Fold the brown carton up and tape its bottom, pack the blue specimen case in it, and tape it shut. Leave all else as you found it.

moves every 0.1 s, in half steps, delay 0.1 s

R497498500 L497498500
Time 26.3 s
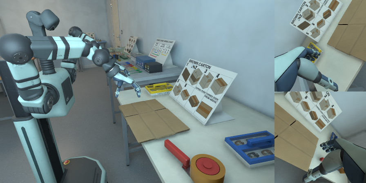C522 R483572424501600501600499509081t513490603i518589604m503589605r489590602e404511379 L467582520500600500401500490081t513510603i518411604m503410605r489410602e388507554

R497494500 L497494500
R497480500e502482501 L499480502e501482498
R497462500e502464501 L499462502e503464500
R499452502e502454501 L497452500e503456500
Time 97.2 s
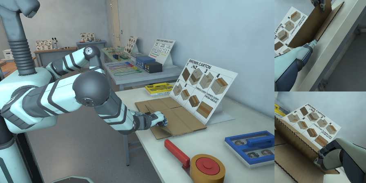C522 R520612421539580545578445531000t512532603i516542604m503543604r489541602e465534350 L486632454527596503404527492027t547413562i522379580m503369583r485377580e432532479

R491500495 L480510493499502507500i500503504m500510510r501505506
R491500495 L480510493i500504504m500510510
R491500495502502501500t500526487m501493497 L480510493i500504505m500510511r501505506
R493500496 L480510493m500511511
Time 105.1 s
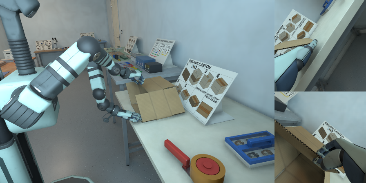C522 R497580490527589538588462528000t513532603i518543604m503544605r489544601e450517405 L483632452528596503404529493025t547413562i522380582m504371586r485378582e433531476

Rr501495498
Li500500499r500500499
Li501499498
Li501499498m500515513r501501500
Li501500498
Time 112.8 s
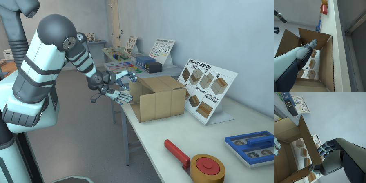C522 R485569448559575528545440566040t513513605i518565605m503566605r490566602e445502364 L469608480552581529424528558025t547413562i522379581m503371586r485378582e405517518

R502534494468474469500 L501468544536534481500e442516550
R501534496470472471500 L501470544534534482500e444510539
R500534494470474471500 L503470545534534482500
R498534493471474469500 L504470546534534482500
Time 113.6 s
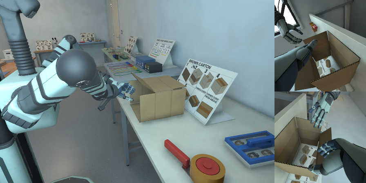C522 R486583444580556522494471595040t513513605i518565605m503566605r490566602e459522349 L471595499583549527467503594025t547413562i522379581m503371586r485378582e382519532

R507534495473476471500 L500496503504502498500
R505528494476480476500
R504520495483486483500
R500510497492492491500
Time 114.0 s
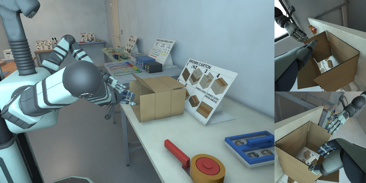C522 R488591443586545526474495596040t513513605i518565605m503566605r490566602e461528348 L472594501585546526471499596025t547413562i522379581m503371586r485378582e381519532

R498502499497498497500
hold
hold
hold
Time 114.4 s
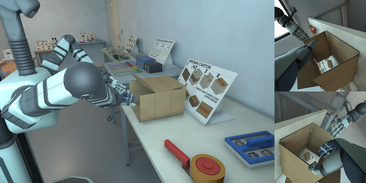C522 R489592443587542527471500596040t513513605i518565605m503566605r490566602e462528348 L472594501585546526471499596025t547413562i522379581m503371586r485378582e381519532

hold
R497498497
R495498496
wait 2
R498498499
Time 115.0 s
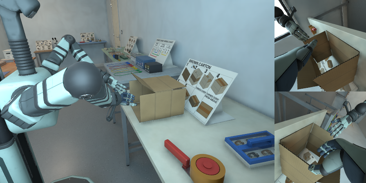C522 R488592443587542526471500596040t513513605i518565605m503566605r490566602e462528348 L472594501585546526471499596025t547413562i522379581m503371586r485378582e381519532

hold
Lt501501501i500501501
Lt513512507i499506507m500504503r501501501
Lt519535522i497516515m500515512r502507507
Lt506560535i496523518m500523515r503514512
Lt472576537i496524516m500528515r503524516
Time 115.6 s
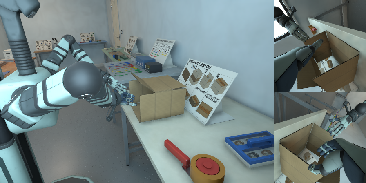C522 R488592443587542526471500596040t513513605i518565605m503566605r490566602e461528347 L472594501585546526471499596034t563431574i521389591m503380593r486382586e381519532

Lt453567523i498516509m500524509r503524513
Lt457544507i499510504m500517504
Lt478523498i500505502r501509504
Lt491509498m500503500
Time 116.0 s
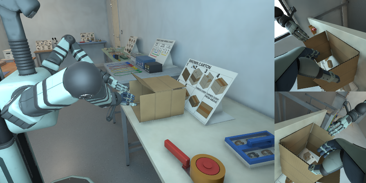C522 R488592443587542526471500596040t513513605i518565605m503566605r490566602e462528347 L472594501585546526471499596081t520505605i518410604m504409605r489407601e381519532

Lt495504499
hold
R501502498 L502500501501502498500t497497501i500507501m500504500r500504500
R510506498503502500500 L510504504503504497500t499493501i500511501m500507500r500507500
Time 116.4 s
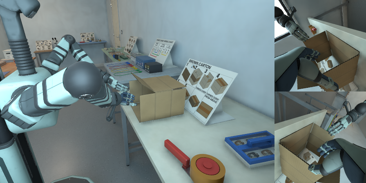C522 R488592443587542526471500596040t513513605i518565605m503566605r490566602e462528347 L472594501585546526471499596081t514511603i518411604m504410605r489410602e381519532

R520512499504504501500 L520506507504504495500t499490501i500512501m500510500r500510500
R528518501504504501500 L527508508505504494500t500489500i500511500m500511500r500510500
R531518504504502501500 L529512510t500489500i500511500m500511500r500511500
R529516507 L529514510t500489500i500510500m500511500r500511500
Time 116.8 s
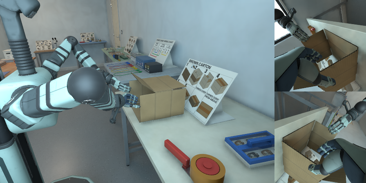C522 R493595443587542525473497596040t513513605i518565605m503566605r490566602e463532348 L477595503587543525474497596062t513499604i518426605m504422605r490422603e385521533

R527514508 L530512508501500498500t500494500i500504500m500510500r500510500
R527512508 L527512508t500495500i500503500m500505500r500504500
R524512506 L523510507t500496500m500504500r500504500
R519508506 L519508506t499500500i500501500m499500500
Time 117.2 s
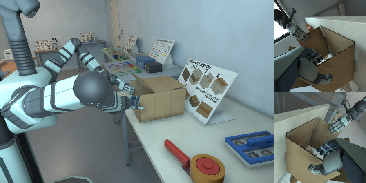C522 R500598445587542526473496596040t513513605i518565605m503566605r490566602e465535350 L484599505587542525474497596046t513491604i518433605m504432605r490432603e391524532

R510504504 L511504502t500493500i500505500m500503500
L503502500t500499500i500501500m500501500
Lt500496500i500502500
Lt500501500i500498500
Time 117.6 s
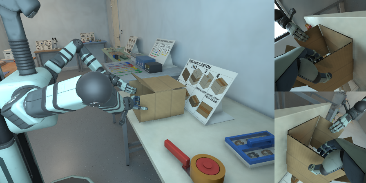C522 R502600445587542526473496596040t513513605i518565605m503566605r490566602e466536352 L486600506587542525474497596039t513487605i518436605m504434605r490434603e394526532

hold
Rt500504500i500497500m500496500r500496500 Lt500497500i500504500m500503500r500504500
Rt500506500i500495500m500495500r500495500 Lt500495500i500505500m500505500r500506500
Rm500495500r500495500 Lt500495500i500505500m500505500
Rt500505500i500496500m500495500r500495500 Lt500495500i500506500m500505500r500506500
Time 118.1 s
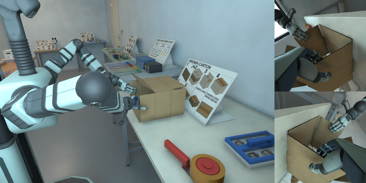C522 R502599445587542526473496596033t513517605i518562605m503562605r490562602e466536352 L486600506587542525474497596033t513484605i518439605m504438605r490438603e394526532

Rt500504500i500496500m500495500r500495500 Lt500496500i500506500m500505500r500506500
Rt500504500i500496500m500495500r500495500 Lt500496500i500506500m500505500r500506500
Rt500505500i500496500m500495500r500495500 Lt500495500i500506500m500505500r500506500
Rt500505500i500496500m500495500r500495500 Lt500495500i500506500m500505500r500506500
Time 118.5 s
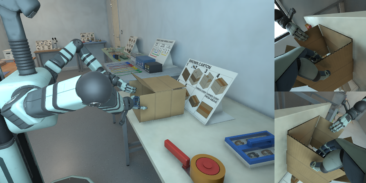C522 R502599445587542526473496596023t513521605i517557605m503556605r490557602e466536352 L486600506587542525474497596022t513479605i518446606m504444605r490445603e394526532

Rt500505500i500496500m500495500r500494500 Lt500495500i500506500m500505500r500506499
Rt500505500i500496500m500495500r500494500 Lt500495500i500506500m500505500r500506499
Rt500505500i500496500m500495500r500494500 Lt500495500i500506500m500505500r500506500
Rt500503500i500496500m500495500r500494500 Lt500495500i500507500m500505500
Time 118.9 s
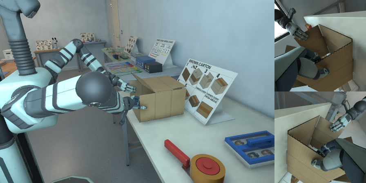C522 R502599445587542526473496596012t513527605i517553605m503550605r490550602e466536352 L486600506587542525474497596010t513474605i518453606m504450605r490452602e394526532

Rt500499500i500496500m500495500r500494500 Lt500495500m500505500r500505500
Ri500495500m500494500r500495500 Lt500494500m500505500
Ri500495500 Lt500498500i500503499
Ri500495500 Lt501487495i499508497m500502498
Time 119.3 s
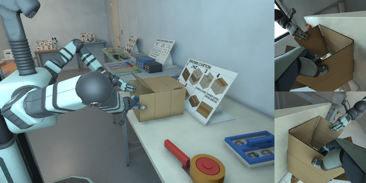C522 R502599445587542526473496596006t513527605i517548605m503544606r489543603e466536351 L486600506587542525474497596001t513470606i518458606m504455605r489456603e394526532

Ri500495500 Lt503476489i498514494m500504497r501504498
Rt500509498i500497499m500497499r500496499 Lt504468483i498518491m500506496r501505498
Rt502519493i499493496m500495497 Lt504470484
Rt503528487i499488493m501492495 Lt504469484i497519490m501507497
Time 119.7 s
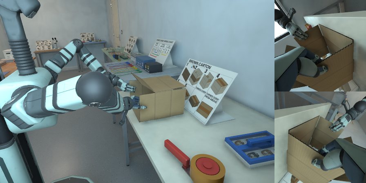C522 R502599445587542526473496596001t513529604i517543605m503542606r489541602e466536352 L486600506587542525474497596000t513468604i518459605m503457604r490457603e394526532

Rt504528486i499487493m501491495r501494497 Lt504470484i497520490r501506497
Rm501490495
Rt503527487i499487493r502493497
Rm501490494
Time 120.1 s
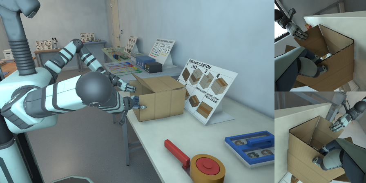C522 R502599445587542526473497596000t513531604i518542604m503541605r489541602e466536352 L486600506587542525474497596000t513468605i518459605m504457604r490457602e394526532

hold
R500494497 L498494499
R500482497e501490498 L498482499e502486501
R498466499e503474500 L497466500e502468501
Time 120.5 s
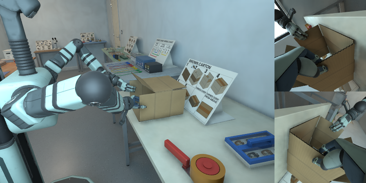C522 R502599445587542526473497596000t513531604i519541604m502541605r490540602e466535351 L486599506587542525474497596000t513469605i518459605m504457604r490456603e394526532

R498452499e502460501 L497450500500500500500e500456500
R498444499e497452500 L498444499e498452499
R497448497e499454502 L498450499e501456498
R497456497e502460501 L498456499e503460500
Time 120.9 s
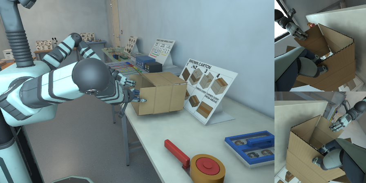C522 R502588445587542526473496596000t514531604i519541604m502541605r490540603e466527351 L486589506587542525474496596000t513469605i518459605m504457605r490456603e393517532

R498460499e503464503 L498460499e504462501
R500468500e506470505 L498468499e509468502
Re506486505
hold
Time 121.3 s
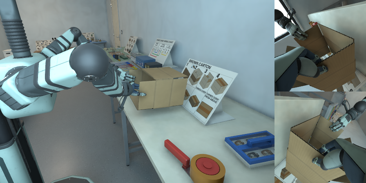C522 R502581445587543526473496596000t514531604i519541604m502541605r490540603e466518351 L486581506587542525474496596000t513469605i518459605m504457605r490456603e393508532

R498500499501502498500 L498498499t505469484i497518491m499506497
hold
hold
hold
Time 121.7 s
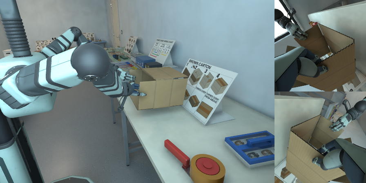C522 R502581445587542525474496597000t514531604i519541604m502541605r490540603e466518351 L486582506587542525474496596000t513469605i518459605m503457605r490456603e394507532

Rt501527486m503490494r501493496 Le517490483
L497500500e533478468
Le541476459
Le543480458
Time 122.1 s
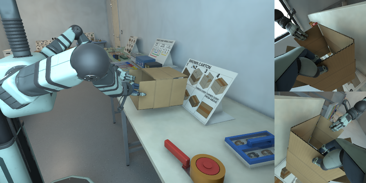C522 R502581445587542525474496597000t513531604i519541604m502540605r488539602e466518351 L486582506587542525474496597000t512469605i518459605m502457605r490456603e397505529

Rr503492496 Le542484455
Re499488510 L497500500498498499500e535490464
Re496464531 L497500500
R498498499e493452547
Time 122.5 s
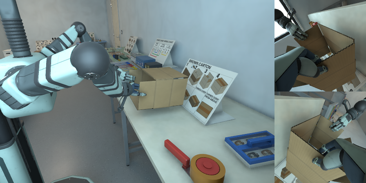C522 R502581445587542525474496596000t513531604i519541604m502540605r488539602e466517352 L486582505587542525474497596000t512469605i518459605m502457605r490456603e405501520

R498498499e491450553
Re488452559
R500498497e486456565
Rr504492495e485462569 L498498499
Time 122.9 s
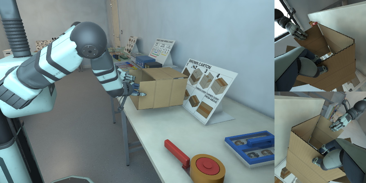C522 R502581446587542526474496596000t513531604i519541604m502540605r488539602e464506363 L486581506587542525474497596000t512469605i518459605m502457605r490456603e405501519

R498498496e482466572
R498498496e479472572
Re478478576 Lt506469483r501508496
R500500497500502500500t500527486m503489493r501493496e475484577
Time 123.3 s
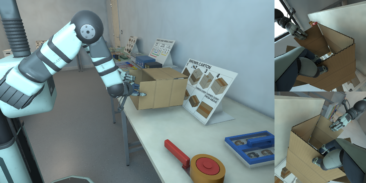C522 R502581445587542526473496596000t513531604i519541604m502540605r490539602e459498378 L486582506587542525474497596000t512469605i518459605m502457605r490456603e405501519

R500496497499502502500e472486568 L498496499499500502500
R498488496496500507500e468476539 L496488499498500509500
R498476493494500516500m502490494r503491495 L494476495494500516500
R496466489490500526500 L492466491490498526500
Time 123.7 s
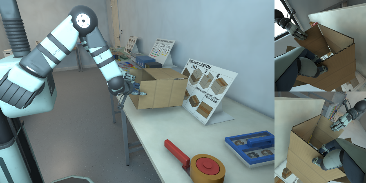C522 R502580446585546525473497596000t513531604i519541604m503540605r489539602e453494391 L486580506585546524474497597000t512468604i518459605m502457605r489456603e405499518

R495460488488500532500 L491458492488498532500
R495456488487500536500r499494496 L490454494487498536500
R496456489487500536500m501491494r499495496 L491456495487498536500
R496454486487500536500 L494454492487498536500
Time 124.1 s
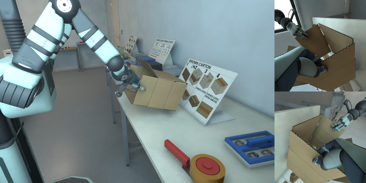C522 R501572444571567522472498596000t513531604i519541604m503541605r491540602e442484391 L484572504571568520474499596000t512468604i518459605m502457605r489456603e401489511

R496452483487500536500t501527486r501493496 L492452488488498535500
R495446482488500535500 L489448485490498536500
R493444481490500536500 L488444484490498536500
R492446479490500536500 L486444482490498536500
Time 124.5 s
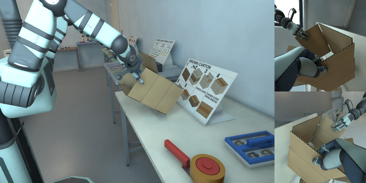C522 R499562441550585515471500596000t513531604i519541604m503541605r489540602e436479387 L482562501550586514472500596000t512468604i518459605m502457605r489456603e397484505

R493448481490498536500m501490494r503492495 L489448482490498536500
R495452482490498536500 L490454484490498536500
R495462482488498538500 L490462484488498538500
R495476482487498536500m501490495r499496497 L490474484488498538500
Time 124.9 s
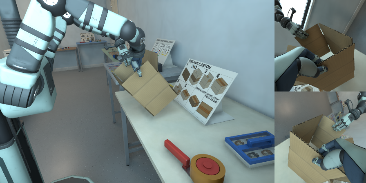C522 R497552437525597508470500595000t513531604i519541604m504541605r492540601e438479380 L479552497525597507471500596000t512468604i518459605m502457605r489456603e397483505

R496488483488498535500 L492488485490498536500
R498496485490498536500 L492496485488498535500
R499500483490498536500i497488494m503487492r500495497 L492498485487498536500
R499502483487498536500 L492500485488498538500
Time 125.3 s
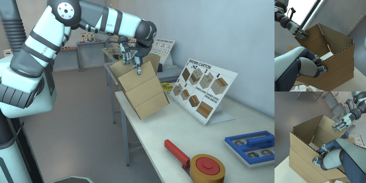C522 R496549434497600499468500595000t513531604i519541604m502541605r490540601e448486375 L476549493498600499469500595000t512468604i518459605m502457605r489456603e402489510

R499502486487498536500 L493502486488498535500
R501506487490498536500m502488493 L496506489488498535500
R504510490489500533500 L499508492488498535500
R505510491490500526500 L502510494490498529500
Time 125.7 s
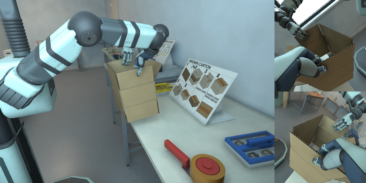C522 R496550431471595490467500594000t513531604i519541604m503541605r490540601e460499371 L475550490471595490468500595000t512468604i518459605m502457605r489456603e409500515

R502506494494500519500 L500508497493500517500
R498502496498500509500 L496504499496500507500
hold
hold
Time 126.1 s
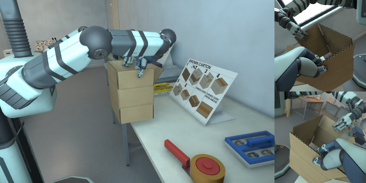C522 R496551430460591486467499594000t513531604i519541604m503541605r490540601e466509372 L476552489460591486467501595000t512468604i518459605m502457605r489456603e414508516

hold
L499502502500500500500 B501500500
Li498517491r502508495 B508500500
B518499500
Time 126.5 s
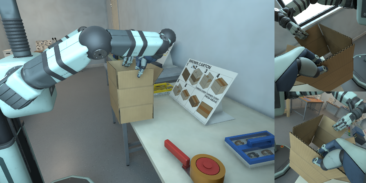C522 R496551430460591486467500594000t513531604i519541604m503541605r490540601e466509372 L476551489460591486467501595000t512468604i518459605m502457605r489456603e414508516

B528498500
Lr500507496 B536497500
B542497499
B544497499
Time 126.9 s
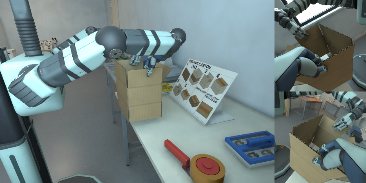C522 R509552433460591486467500594000t513531604i519541604m503541605r490540601e477509375 L488552493460591486467501595000t512468604i517459605m502457605r489456602e425509519

Rt502528486m501488492 B541498500
B535498500
B527498500
Rm500490494 B518499500
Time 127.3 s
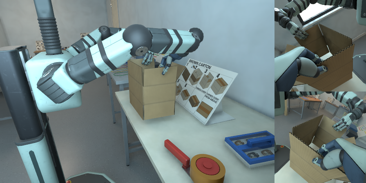C522 R526552438460591486467500594000t513531604i519541604m504541605r490540601e493509379 L505552497460590486468501595000t512468604i517459605m502457605r488456602e442508524

hold
hold
hold
Rm499491495r501496498
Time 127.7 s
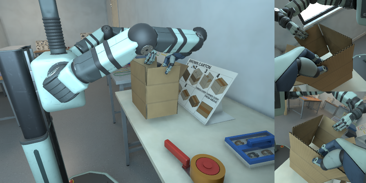C522 R528551439460591487467499594000t513531604i519541604m505541605r490540601e498508380 L507551498460591486468501595000t512468604i517459605m502457605r488456602e446508525

hold
hold
Rt502528486m497494497
hold
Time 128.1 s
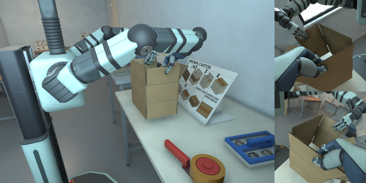C522 R528552439460591486467500594000t513531604i519541604m507541605r490541601e498509381 L508552498460590486468501595000t512468604i517458605m502457605r489456602e446508525

Rm498492496
Rt503528486i497487493m500489493
R498504499 L498504499
R500522500 L501522498
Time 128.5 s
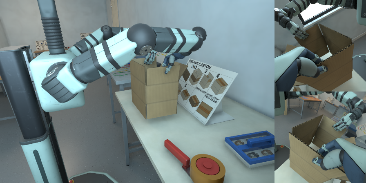C522 R528551439460591486467500594000t513531604i518541604m504542605r490541601e498509381 L507552498460591486467501595000t512468604i517458605m502457605r489456602e446508525

R499538502500502500500i498489494m501488492 L503538500
R499538502 L500538500
R497528500 L497528500
R496516499t503529485i496486492m501488493 L496516499
